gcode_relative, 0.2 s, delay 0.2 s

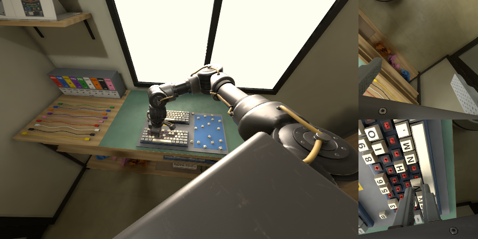R 513 -139 848, 9 12 -99, -79 62 0, 13. L 432 450 1195, 0 0 -100, 0 100 0, 110. Head -33 50. Camera 115 -41 1457, 54 -35 -77, -54 -84 0

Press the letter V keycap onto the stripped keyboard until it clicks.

T1 G91 G1 X0.4 Y0.6 Z-3.8 A0.0 B0.0 C0.0 S7.0
